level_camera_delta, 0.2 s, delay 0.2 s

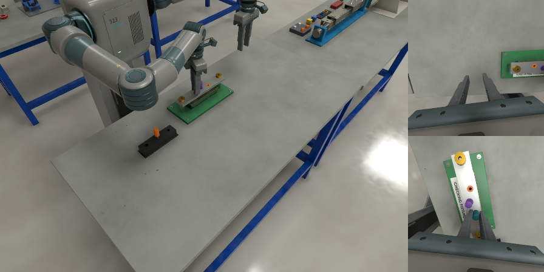R -38 748 923, 0 100 0, 41 0 -91, 20. L 181 675 1151, 0 100 0, -64 0 -77, 40. Base. Camera 843, 0 75 66, 100 0 0

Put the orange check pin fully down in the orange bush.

R500493500500500500510 L500500500 B500500500
